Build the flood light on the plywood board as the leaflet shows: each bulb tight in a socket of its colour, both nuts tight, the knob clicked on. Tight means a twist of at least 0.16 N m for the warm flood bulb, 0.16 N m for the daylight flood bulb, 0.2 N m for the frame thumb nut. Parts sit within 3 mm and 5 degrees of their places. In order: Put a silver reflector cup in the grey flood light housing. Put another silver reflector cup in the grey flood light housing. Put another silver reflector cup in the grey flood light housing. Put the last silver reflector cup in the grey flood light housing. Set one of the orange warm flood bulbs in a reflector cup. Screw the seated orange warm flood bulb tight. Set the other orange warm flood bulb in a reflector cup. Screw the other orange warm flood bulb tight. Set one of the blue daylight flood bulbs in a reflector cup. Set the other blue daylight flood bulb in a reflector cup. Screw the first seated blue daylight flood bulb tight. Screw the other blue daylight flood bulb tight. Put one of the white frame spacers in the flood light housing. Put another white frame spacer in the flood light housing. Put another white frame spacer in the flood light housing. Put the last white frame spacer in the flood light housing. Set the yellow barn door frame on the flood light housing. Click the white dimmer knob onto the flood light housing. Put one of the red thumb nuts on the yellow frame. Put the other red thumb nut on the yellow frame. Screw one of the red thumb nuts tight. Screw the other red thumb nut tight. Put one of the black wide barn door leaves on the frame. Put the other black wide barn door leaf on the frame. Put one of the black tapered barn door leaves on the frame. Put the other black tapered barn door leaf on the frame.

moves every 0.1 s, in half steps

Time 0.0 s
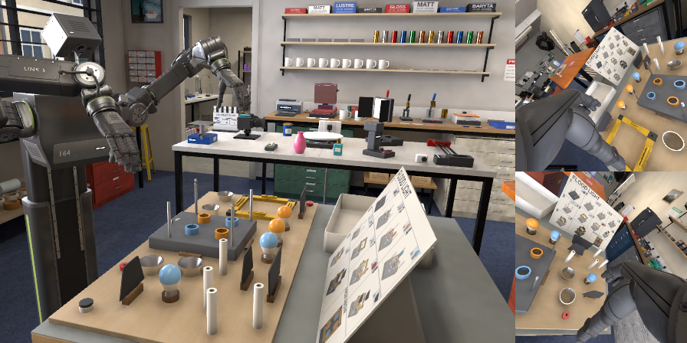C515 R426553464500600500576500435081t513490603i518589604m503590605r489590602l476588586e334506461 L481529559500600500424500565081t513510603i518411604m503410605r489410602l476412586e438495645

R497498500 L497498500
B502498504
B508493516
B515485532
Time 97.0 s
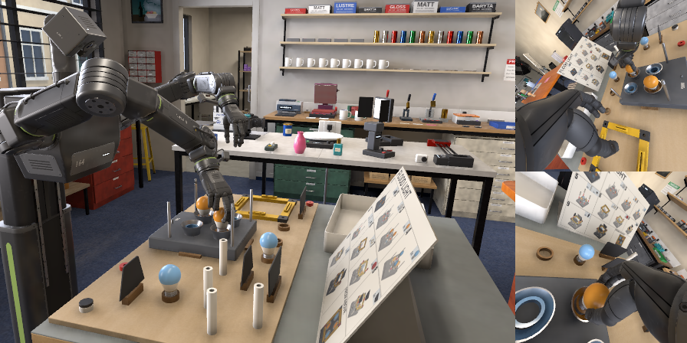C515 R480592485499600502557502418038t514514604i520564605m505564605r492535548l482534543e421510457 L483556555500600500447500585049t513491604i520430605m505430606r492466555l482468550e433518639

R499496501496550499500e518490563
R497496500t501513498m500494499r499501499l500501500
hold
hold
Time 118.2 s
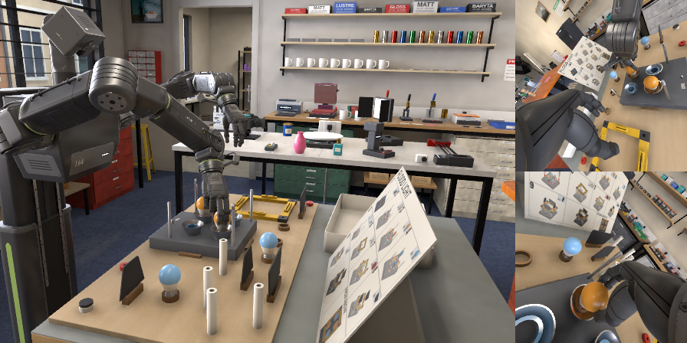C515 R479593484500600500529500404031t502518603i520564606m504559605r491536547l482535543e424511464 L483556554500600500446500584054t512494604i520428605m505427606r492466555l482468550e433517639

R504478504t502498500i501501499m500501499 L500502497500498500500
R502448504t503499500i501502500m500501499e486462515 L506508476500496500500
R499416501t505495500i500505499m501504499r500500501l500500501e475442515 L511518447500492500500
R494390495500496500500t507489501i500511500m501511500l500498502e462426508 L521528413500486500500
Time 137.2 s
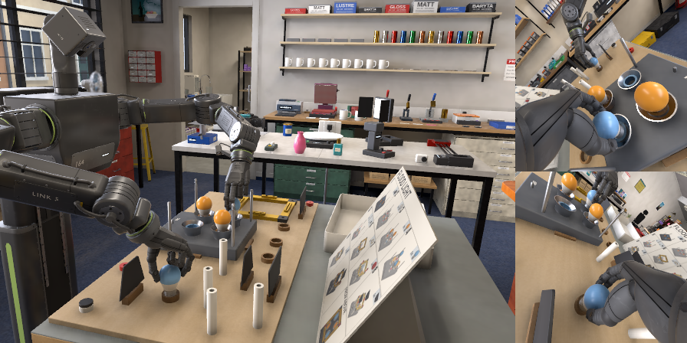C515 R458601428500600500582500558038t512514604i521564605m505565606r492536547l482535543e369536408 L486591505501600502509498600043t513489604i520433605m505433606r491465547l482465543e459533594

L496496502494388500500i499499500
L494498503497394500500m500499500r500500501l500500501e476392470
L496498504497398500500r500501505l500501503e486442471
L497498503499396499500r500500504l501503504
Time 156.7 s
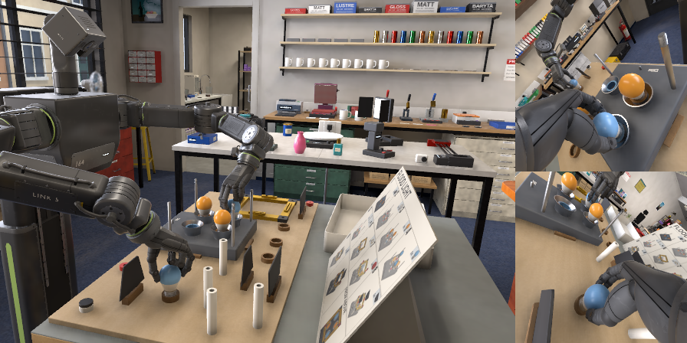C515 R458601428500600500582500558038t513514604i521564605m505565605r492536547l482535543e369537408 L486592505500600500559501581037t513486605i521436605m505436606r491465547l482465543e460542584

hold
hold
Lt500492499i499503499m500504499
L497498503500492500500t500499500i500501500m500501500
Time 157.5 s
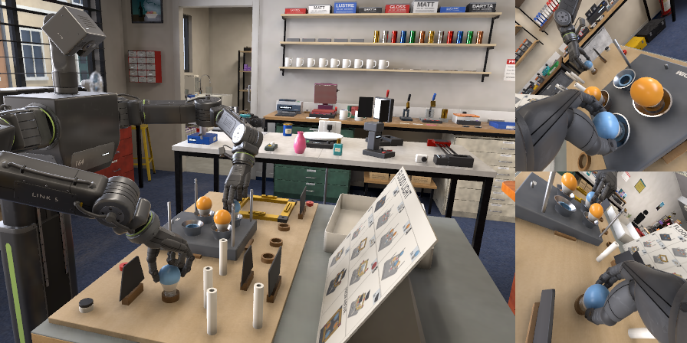C515 R457601428500600500582500558038t514514605i520564605m505565605r492536547l482535543e369536408 L486593505501600502518498598043t512489605i521434605m505433606r491465547l482465543e459537591

L494496503496382499500
Rt500516497 L496496502494390500500i500498500r500500501l500500501e478380488
L496496502494396500500t500500499r500501505l500502504e476390467
L494498503497400500500t500499500i499500500r500500504l500501503e486438468
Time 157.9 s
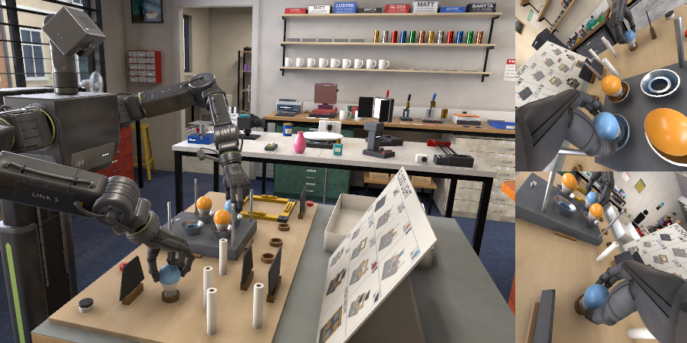C515 R457601428500600500582500558038t514514605i520564605m504565605r492536547l482535543e369537408 L486593505500600501463499593046t513490604i521432605m505432606r491465548l482466544e456519592

L497498503497398500500r500501503l501502503
L499498501499390499500r500502503l501500503
L501496501499380499500r500502503l501500503
L500496500500374497500e496500419
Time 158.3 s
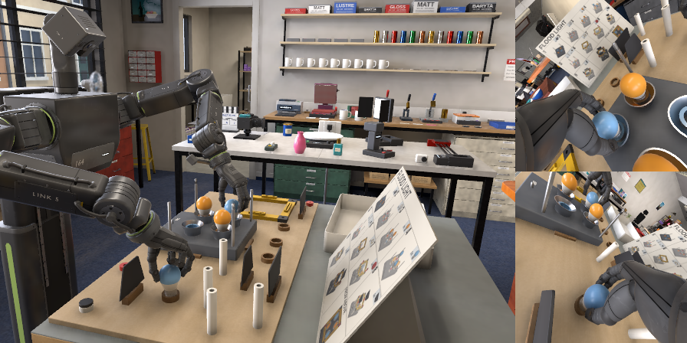C515 R458601428500600500582500558038t514514605i520564605m504565605r492536547l482535543e369537408 L485593506499600500412499547045t513489605i520432605m505431606r491467553l482467548e456516586

L500496500500372497500
L499498501500372497500r500499501l500500501e483498392
Rt499516497 L497498503501372499500e472490381
L497498503501372499500r500499501e462488374
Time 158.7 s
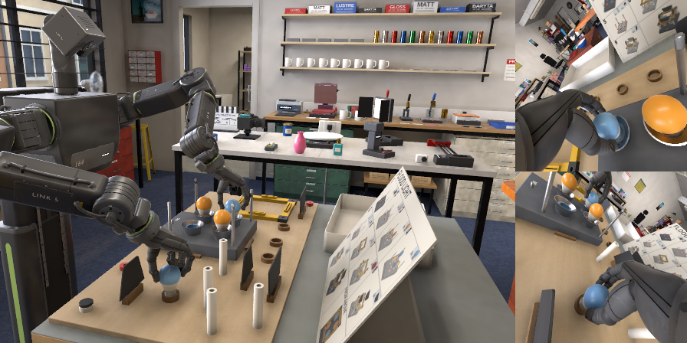C515 R457601428500600500582500558038t513514605i520564605m504565605r492536547l482535543e369537408 L486593506499600499403499476045t513489605i520432605m505431606r492466555l482467549e454515571

L496498502503378500500e453492377
L494496500503412500500r500500501
hold
hold
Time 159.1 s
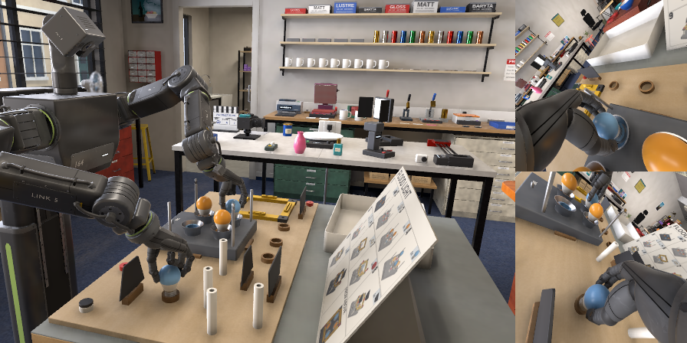C515 R457601428500600500582500558038t512514605i520564605m504565605r492536547l482535543e369537408 L486592505500600500424500435045t512490605i520432605m505431606r492466555l482467550e448513555

hold
L497500503500498500500
hold
hold
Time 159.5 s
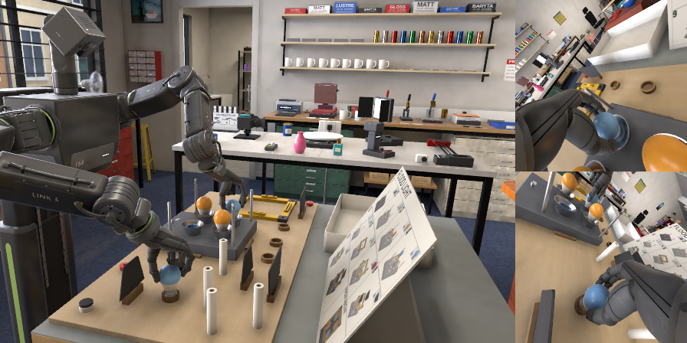C515 R458601428500600500582500558038t512514605i520564605m504565605r492536547l482535543e369537408 L486592505500600500425500434045t512490605i520432605m505431606r492466556l482467550e448514555

hold
L499498504500502500500t500495500i500505500m500506500
hold
L499498504500504500500i500505500m500506500
L497500503500512500500t500495500i500502500m500502499
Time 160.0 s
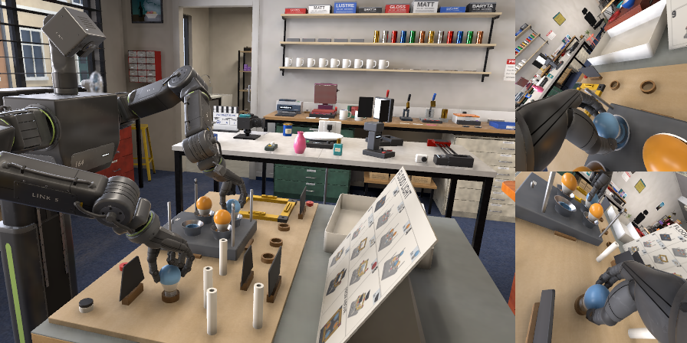C515 R458601428500600500582500558038t512514605i520564605m504565605r492536547l482535543e369537408 L486592505500600500424500434040t513488605i520435606m505435606r492466556l482467550e448514555

L497500503500546500500t501486498i499506499m500506498r500500498l500500499e515498533
L497500503500584500500t502477495i499510498m499510497l500500498
L497498503500614500500t502476494i499512498m500512497r500500497l501500498e530490594
L497498503499626501500t501475493i499513497m500513496l501500498e539514616
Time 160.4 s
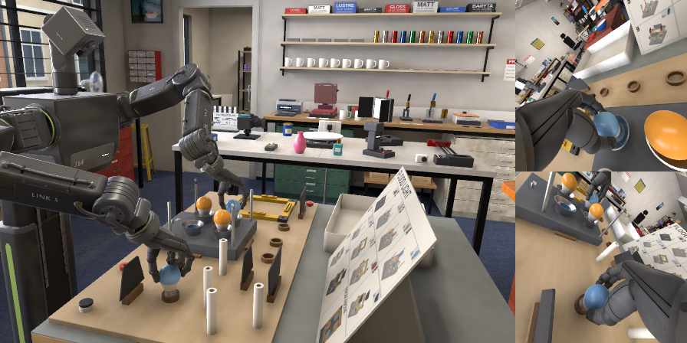C515 R457601428500600500582500558038t512514605i520564605m504565605r492536547l482535543e369537408 L486593505500600501409500459037t513486605i520435605m505436605r492466554l482467548e451512563

L497498503499630501500i499513497r500500498l501499498
L497498503497632500500r500500498
L497498503499632499500r500500498l500500498
L497498503499630499500e509516585
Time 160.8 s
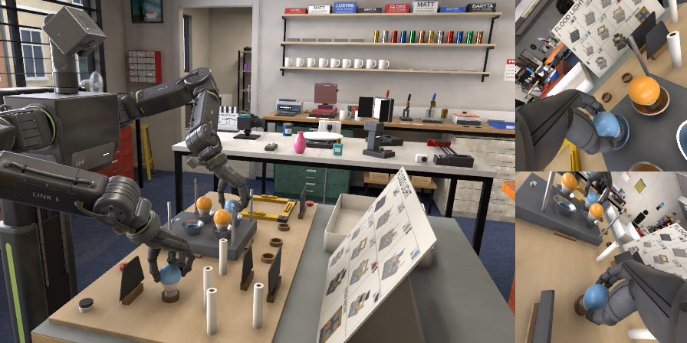C515 R458601428500600500582500558038t512514605i520564605m504565605r492536547l482535543e369537408 L486593505499600501405499531037t513485604i520436605m505436605r492466551l482466546e455515583

L497498503499622501500r500500498l500500498
L497498503497612500500
L497496503496606502500
L497496500497606500500t498477494i499514498r500499498l500499499e517580535
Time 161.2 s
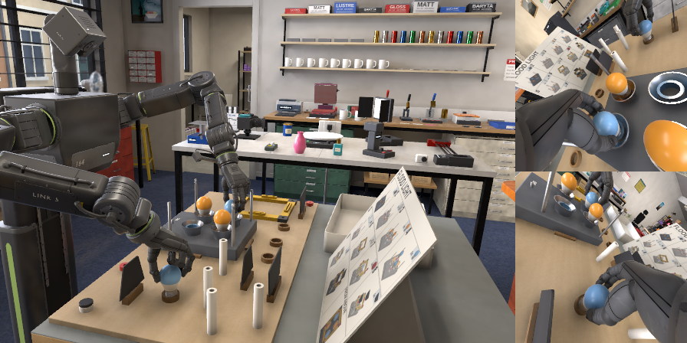C515 R458601428500600500582500558038t512514605i520564605m504565605r492536547l482535543e369537408 L486593506500600502447498585036t515484604i520435605m504436605r492467549l482466544e456518592

L497496500497610500500
L496496502496618502500t494477494l500499499
L497496503496624502500
L500496503494614503500t489477493r500499499e508574442
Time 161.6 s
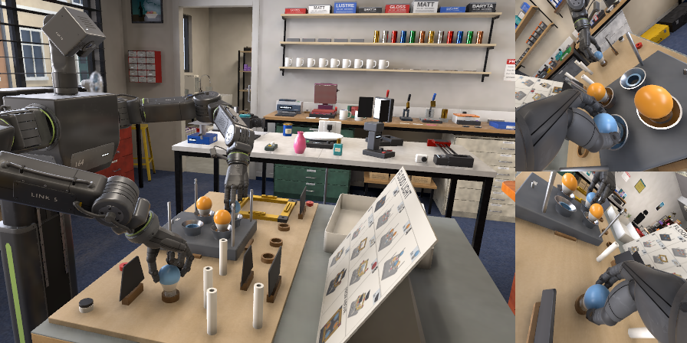C515 R457601428500600500582500558038t512514605i520564605m504565605r492536547l482535543e368537408 L485593505501600502515498599033t522483604i520438605m504437605r492466548l482465543e459535593

L503496503496594502500t486478493m501513496
L506496503497566503500t483480493i499509498
Rt502516497i498491499m501492498 L507496501500542500500t491481495m500512497r499499500
L508496500500522500500
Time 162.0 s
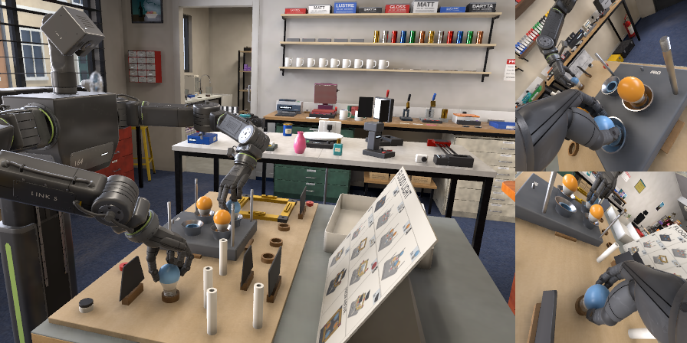C515 R457601429500600500582500558038t512514605i520564605m505565605r492536547l482535543e369537408 L484593506499600499556501583026t525477603i520441605m505437605r492465547l482465543e460541585

L510496498
hold
hold
hold
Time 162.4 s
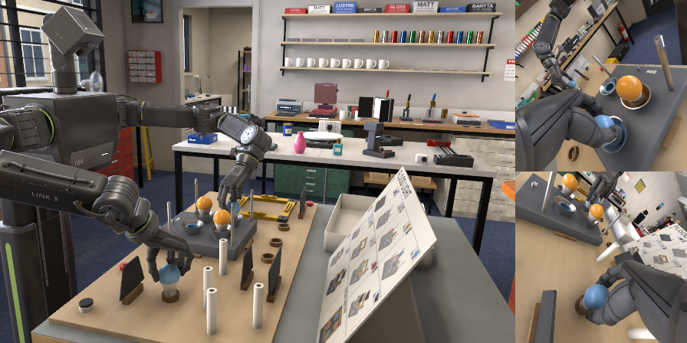C515 R457601428500600500582500558038t512514605i520564606m505565605r492536547l482535543e369537408 L484593506500600499560501580025t527476603i520441605m505437605r491464547l482465543e460542583

R500492500 L508496500501498499500t492486495
R501484501 L508496500501496499500t491492498i499503499m500507498r500500501l500500501
R500466503 L508492500t490505501i500495500m500499499r501501505l501503503
R500452511500496500500 L507482501t489514502i500490500m500494500l501502506
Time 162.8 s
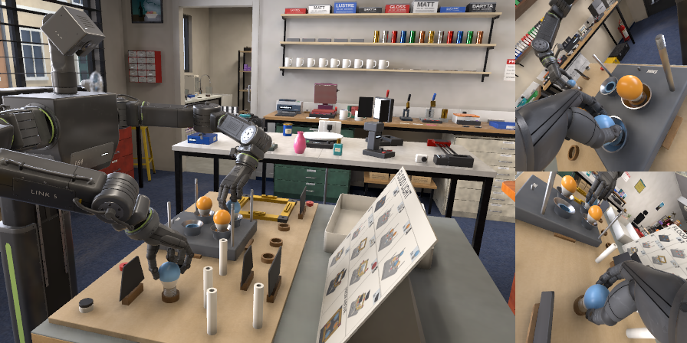C515 R457599428500600500582500558038t512514605i520564606m505565605r492536547l482535543e369536408 L484593506500600500559501581027t528477603i520439605m505436605r491465549l482465544e460542584

R503448544500476500500 L507454501t488516502i500490501m500493500r500501506l500501503
R504454581500452500500 L503430506t488513500i500492500m501494500r500501504l500500502
R503460612500436500500e556484514 L500428527500482500500t491506499i500497500m500497500l500500501e501456537
R503464626500428500500e569482517 L499444551500460500500t496501500m500499500l501501502
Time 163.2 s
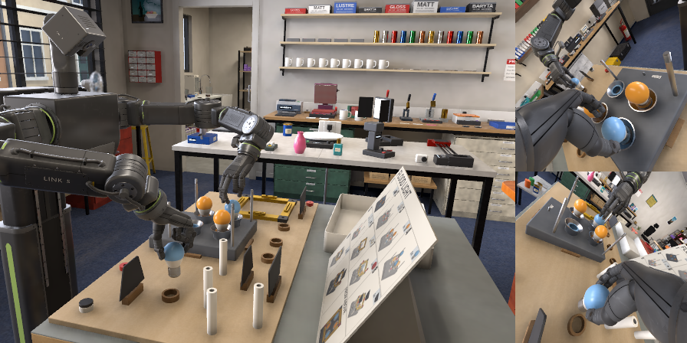C515 R458592438500600500568500573038t513514605i520564606m505565605r492536547l482535543e372534409 L486584506500600500557500582052t514494604i520429605m505429605r492466555l482467548e460537585

R503466631500426500500e582482524 L501474572500440500500t499498500i500501500m500501500r500500501l500500501
R505468633501424501500e587486529 L503500585500430500500l500500501
R505470630501424501500e590490535 L505516589499426501500l500500501
R506472629501424501500e596490543 L505522589499424501500
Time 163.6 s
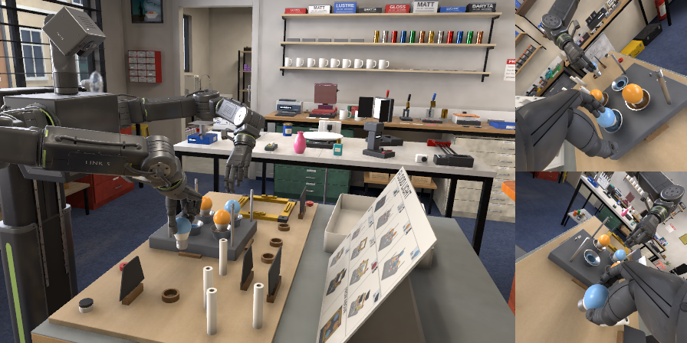C515 R459587457500600499536501593038t513514605i520564606m505565605r492536547l482535543e385531413 L486582517501600500528500596050t512492604i520429605m505429605r492466555l482467549e457531604

R504472627500424500500e599490552 L502524589499422501500
R504472627500424500500e600490560 L502524589499422501500
R503480623500428500500e599494567 L502524589499424501500
R503492615501434501500e593504570 L502524589500424500500
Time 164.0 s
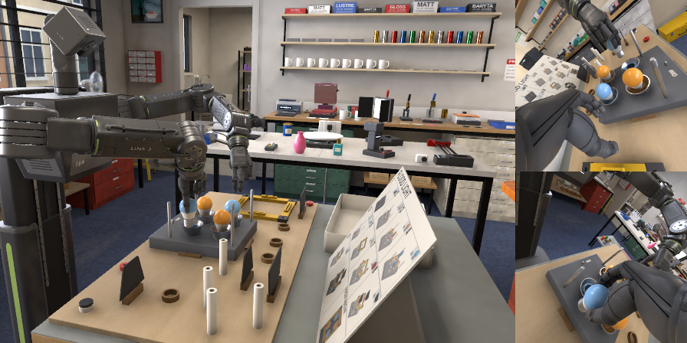C515 R459582481500600499488501599038t512514605i520564606m505565605r492536547l482535543e401529423 L487586533500600500478500598050t512492604i520430605m505430605r492466556l482468550e450527621

R501510581501454501500e567510554 L503524588500424500500
R499524545501474499500e542516534 L502524586500422500500
R498524517501490499500 L503522585500422500500
R497516503 L502522583500422500500
